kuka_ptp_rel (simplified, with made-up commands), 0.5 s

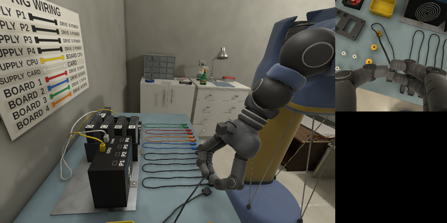R joints 95 -6 102 122 57 -17 -36, 497 -747 909, 9 -42 -90, -97 -25 2, 4, tips 0 -16 158, 15 7 159, -15 14 160. Torso joints 686. Base. Camera 787 -901 1231, -91 9 -41, 7 100 7

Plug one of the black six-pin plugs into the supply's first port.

PTP_REL {A1 -9.06, A2 -6.62, A3 -2.70, A4 2.35, A5 -18.27, A6 -10.18, A7 17.63}
GRIP(0.0)
SET_torso({t1 1.4})
